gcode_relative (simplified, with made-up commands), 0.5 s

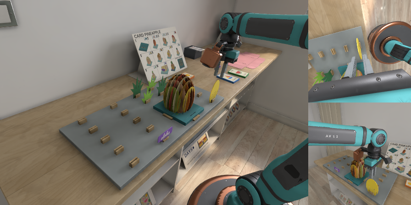R 454 -78 173, 0 1 -100, -95 -31 0, 20. Camera -91 628 520, 71 -46 -53, -51 -86 6

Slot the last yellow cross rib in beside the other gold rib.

G91 G1 X-0.3 Y-0.8 Z-3.2
